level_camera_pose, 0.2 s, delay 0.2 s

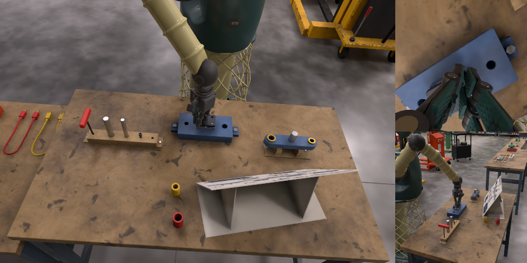R 56 796 676, 0 100 0, -62 0 78, 6. Camera 1744, 4 79 61, 100 -6 0
R514699419500600500438500578006

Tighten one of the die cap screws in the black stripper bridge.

R514699419500600499441501581035
